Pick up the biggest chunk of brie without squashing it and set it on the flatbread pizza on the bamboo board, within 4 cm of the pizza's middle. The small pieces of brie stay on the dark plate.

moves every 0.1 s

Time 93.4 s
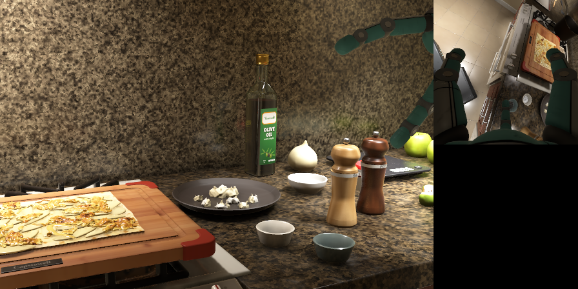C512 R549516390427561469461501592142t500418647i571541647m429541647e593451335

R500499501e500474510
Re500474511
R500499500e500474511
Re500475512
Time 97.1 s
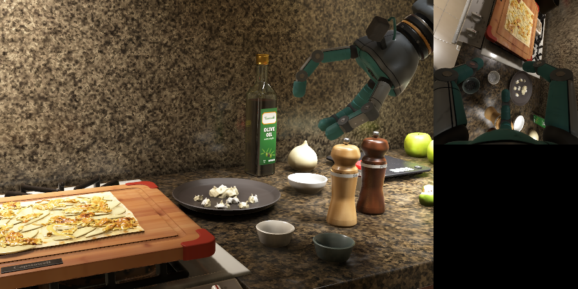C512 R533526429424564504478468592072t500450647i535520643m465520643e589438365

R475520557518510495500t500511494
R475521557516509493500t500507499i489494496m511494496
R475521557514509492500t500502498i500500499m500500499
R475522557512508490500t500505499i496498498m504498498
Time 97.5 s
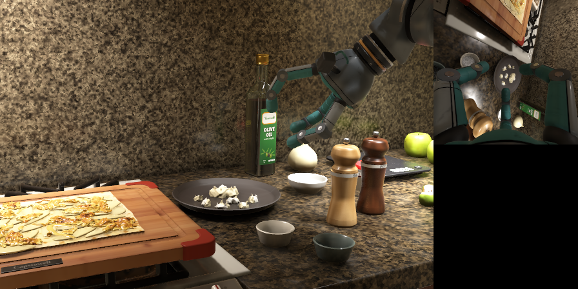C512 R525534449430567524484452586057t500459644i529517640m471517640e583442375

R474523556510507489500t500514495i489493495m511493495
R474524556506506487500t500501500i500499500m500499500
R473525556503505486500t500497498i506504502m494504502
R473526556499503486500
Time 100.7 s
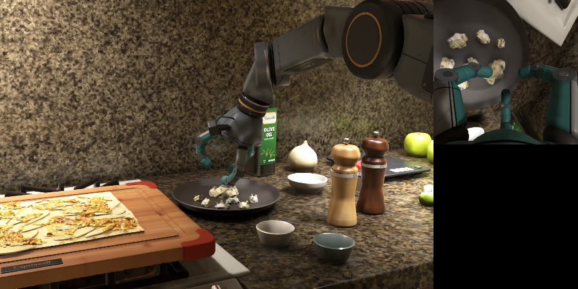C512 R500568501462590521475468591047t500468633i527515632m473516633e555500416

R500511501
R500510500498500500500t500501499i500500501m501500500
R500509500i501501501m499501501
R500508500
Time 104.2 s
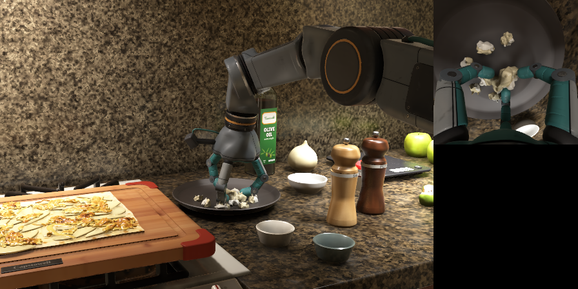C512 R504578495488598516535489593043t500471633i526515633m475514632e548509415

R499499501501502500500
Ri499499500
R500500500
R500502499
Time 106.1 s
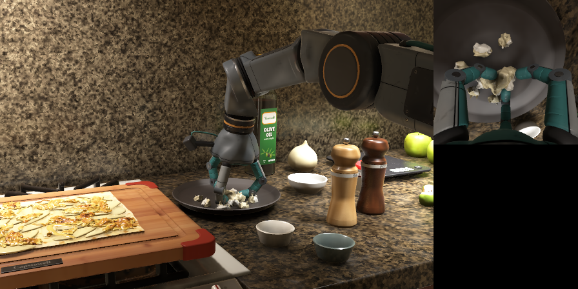C512 R504579495489598517536488592035t500476633i523513633m478513633e548510415

Rt500503500i495497500m504497500
Rt500503500m505497500
Rt500503499i495497499m505497499
Rt500504499i495497499m505497499
Ri495497499m506497499
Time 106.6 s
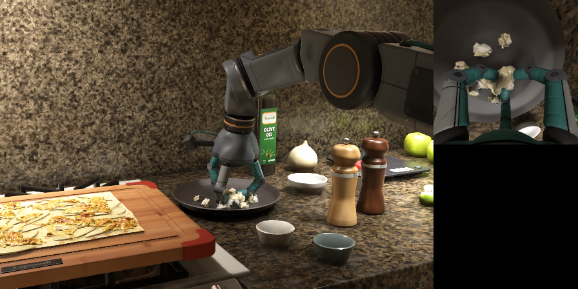C512 R504579495489598517536488592027t500479633i519511633m481511634e548510415

Rt500504499i497499499m501499499
Rt500501499i497499498m503498498
Rt500502498i495498497m504497497
hold
R500500499t500502499i496497498
R500501499
hold
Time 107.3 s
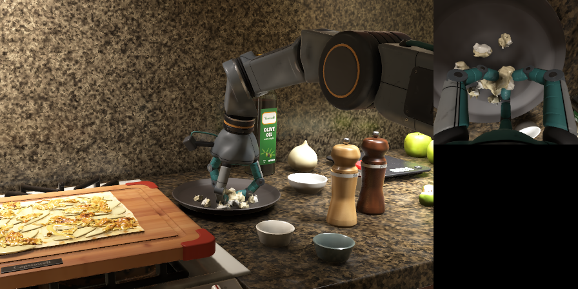C512 R504579495489598517536488592024t500479632i517510632m483510633e548510415

R500501499
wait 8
R501499500
R501496500
R501493500501500500500
R500490499501500501500
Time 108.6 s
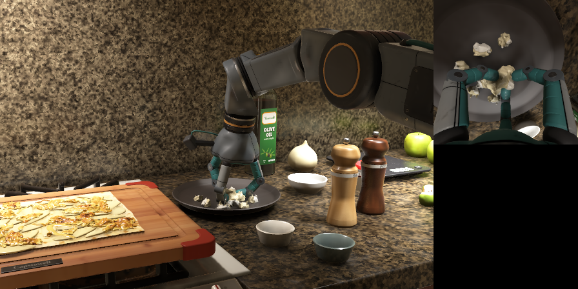C512 R504578495489598517536488592023t500479632i517509632m483510632e548509415

R500487499502500501500
R500486499
R500488499502500501500
R500491499
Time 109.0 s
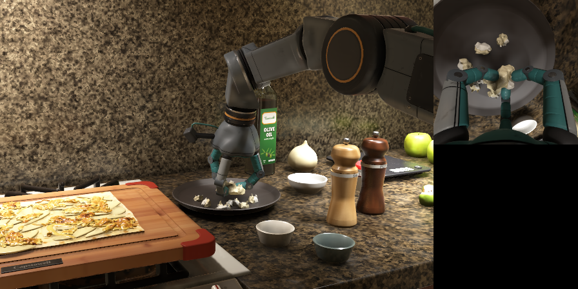C512 R504575495487597519537487592023t500479632i516509632m484510632e548505414

hold
hold
hold
R501496498
R501492497
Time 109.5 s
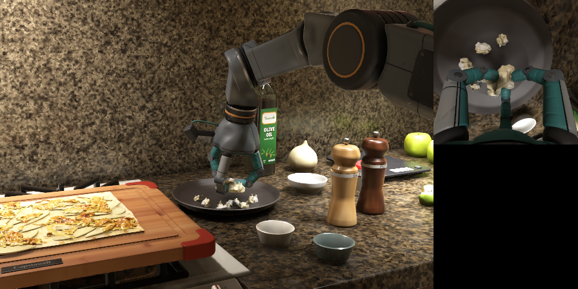C512 R504574495487597519537487592023t500479632i516509632m484510632e549503414

R501485495501500501500
R500478493503500501500
R497470488506500503500
R492465482509500504500
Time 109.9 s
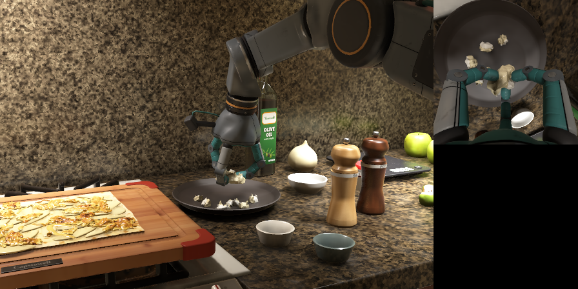C512 R504567493486596522537484592023t500479632i516509632m484510632e549494411

R486463475512500507500
R481465469515499509500
R475469465517499511500
R472473463518498513500
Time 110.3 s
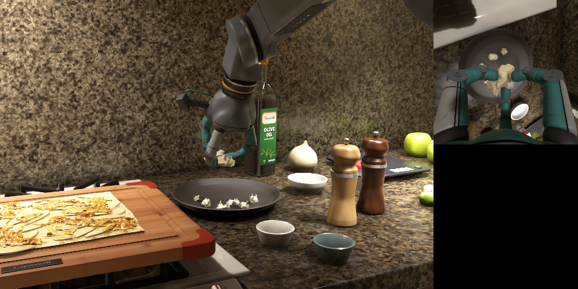C512 R497556485476590538538473588023t500479632i516509632m484509632e551472398

R466478460516498514500
R462481457514497515500
R457484455509496513500
R455486454504496510500
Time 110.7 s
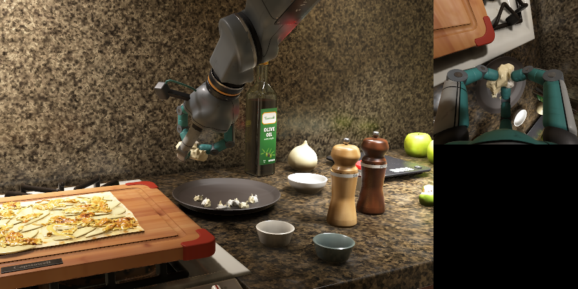C512 R484548471461577551541465584023t500479632i516509632m484509632e550460385

R453489454499495507500
R452492454496495504500
R452495455492496501500
R451497456489496497500
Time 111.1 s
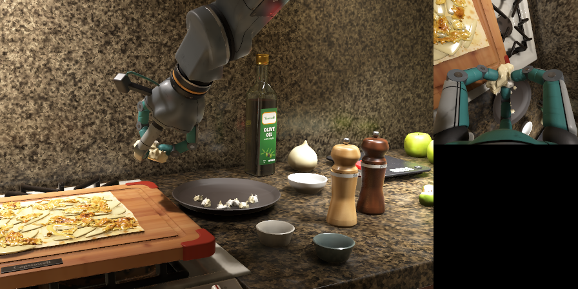C512 R468546455454576546539470587023t500479632i516509632m484509632e545458378

R453500459486497492500
R456502462485497488500
R460504464485498485500
R463506466486499483500m503498499
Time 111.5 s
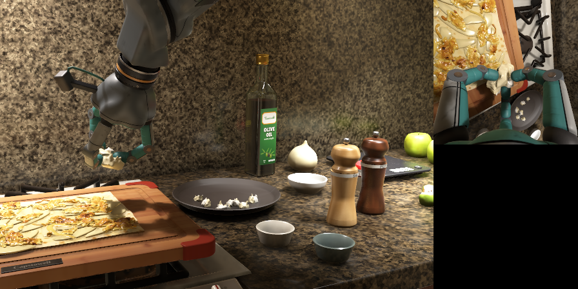C512 R452547441463587531533481593023t500479632i516509632m484509632e534465376

R465509467487499483500
R467512469489500484500
R471517471492500487500
R477520475495500490500t500502499i497499499
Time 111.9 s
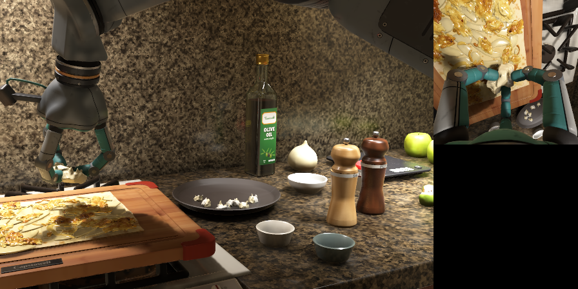C512 R441551429481596519529487595022t500479633i516509632m484509633e520482376

R484521482497500494500
R490519489
R495515495t500503499m503498498
R499511497
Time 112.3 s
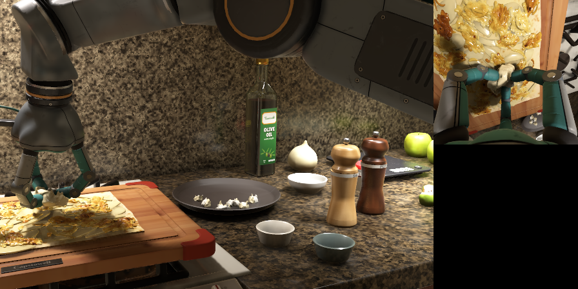C512 R437558424486598517528488595021t500479633i515509632m484509633e514492375

R500508499i498498499
R501506499
R501505500
R501503500
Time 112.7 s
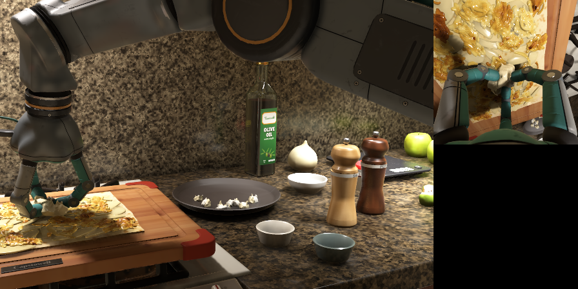C512 R436561424486598516528488595021t500480633i515509632m485509632e513493375

R501501500
hold
hold
hold
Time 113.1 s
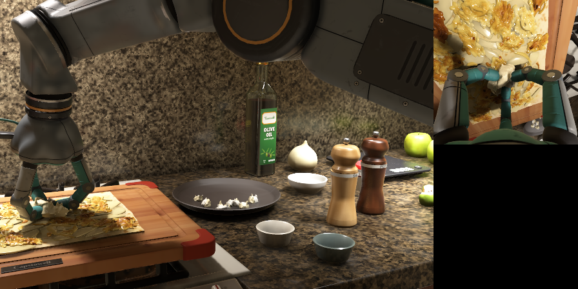C512 R436562424486598516528488595021t500480633i515509632m485509632e513493375

hold
hold
R502500500
hold
hold
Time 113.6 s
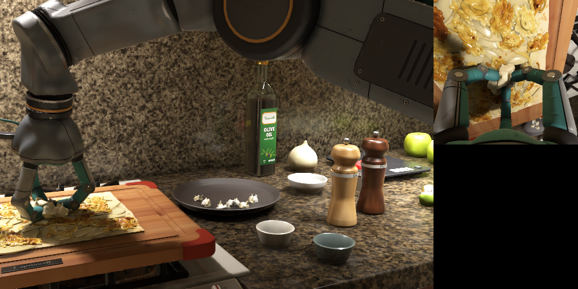C512 R437562424486598516528488595021t500480633i515509632m485509632e514493375

hold
hold
hold
hold
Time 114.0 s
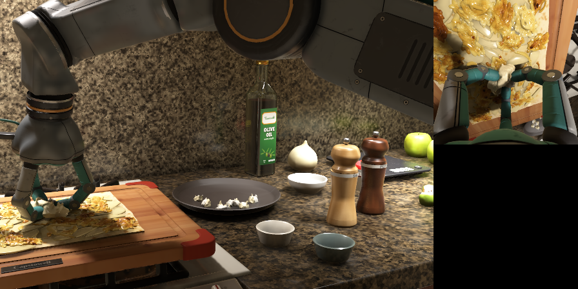C512 R437562424486598516528488595021t500480633i515509632m485509632e514493375

hold
R501499500
R501498500t500499499i501501499m499500499
R501497500t500494500i507504500m494503500
R501496500t500492500i509505500m490505500
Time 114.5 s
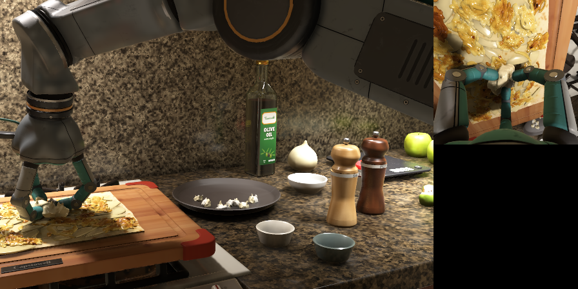C512 R437562424486598516528488595028t500476633i519511632m482511632e514493375

Rt500493500i509505501m491505501
R501496500i505503501
R501494500m498501500
R501491500
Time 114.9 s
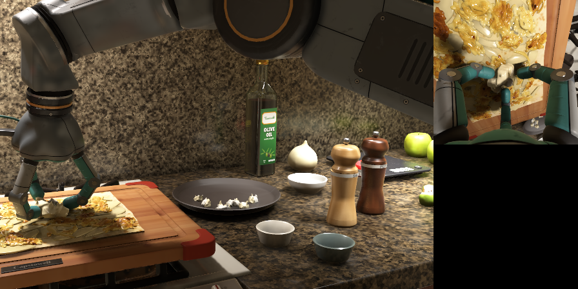C512 R437561424486598516528488595042t500471632i525515633m475515633e514492375

R502486499501500502500
R504481498502500504500
R506478497504500508500
R507478496505500511500
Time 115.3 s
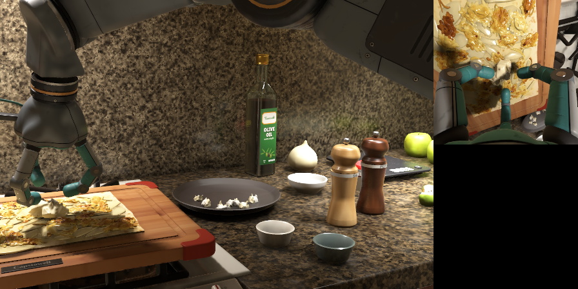C512 R437555424480596519529487595042t500471633i525515633m475514632e517485374

R509479495506499515500
R511479494506499517500
R513479492507499519500
R515479491508499519500
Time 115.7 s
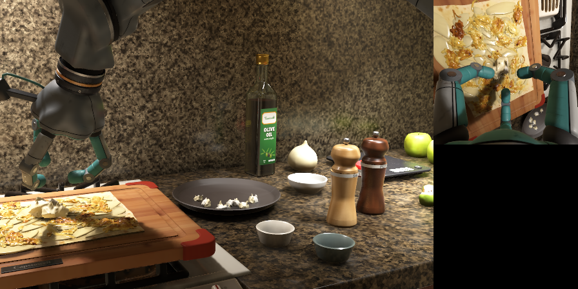C512 R440548422461589526531486594042t500471633i525515633m475514632e527468369

R518478490509499518500
R521477488508499517500
R524477487507499513500
R525478486505500509500
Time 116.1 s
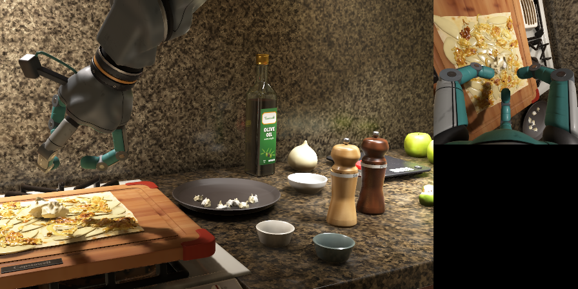C512 R447540418445577533533483593042t500471633i525515633m475514632e539454363

R523481487503500505500
R519485488
R514489491
R509493494
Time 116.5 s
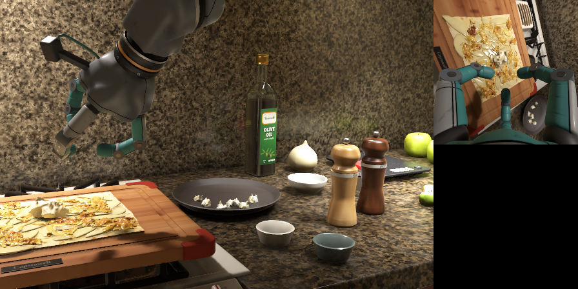C512 R453535415443575534533483593042t500471633i525515633m475514632e546448358

R505496497
hold
hold
hold
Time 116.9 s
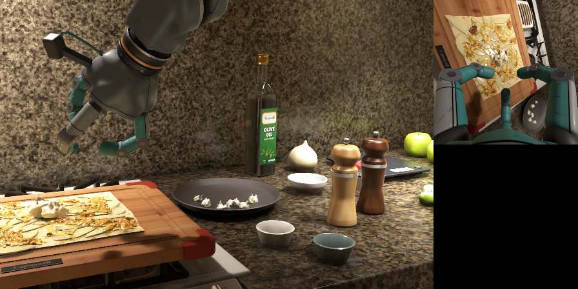C512 R454535414443575534533483593042t500471633i525515633m475514632e547447358

hold
hold
hold
hold
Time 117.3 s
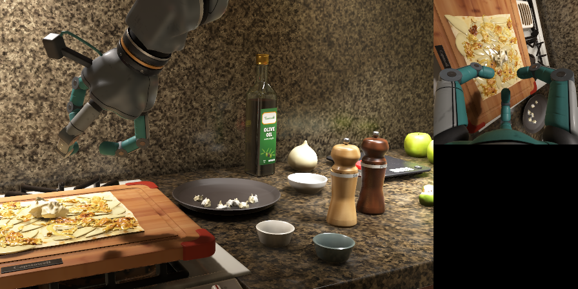C512 R454535414443575534533483593042t500471633i525515633m475514632e547447358

hold
hold
hold
hold
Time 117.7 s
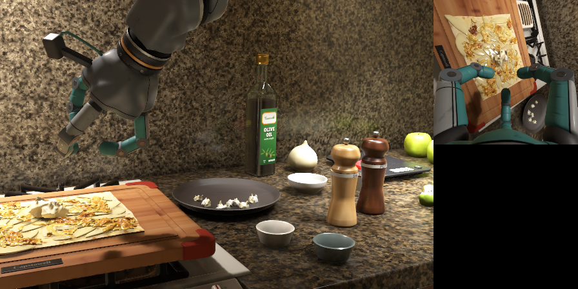C512 R454535414443575534533483593042t500471633i525515633m475514632e547447358

hold
hold
hold
hold
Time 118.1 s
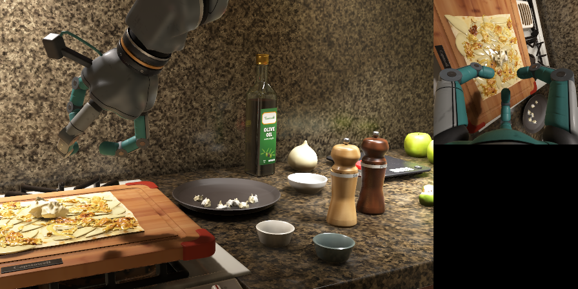C512 R454535414443575534533483593042t500471633i525515633m475514632e547447358

hold
hold
hold
hold
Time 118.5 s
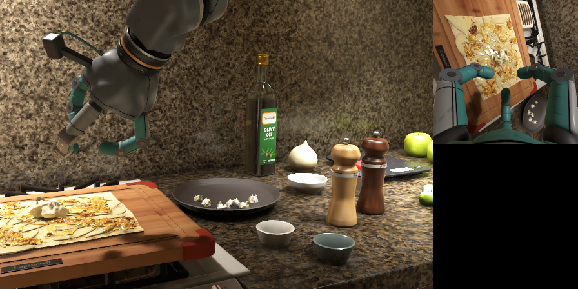C512 R454535414443575534533483593042t500471633i525515633m475514632e547447358

done
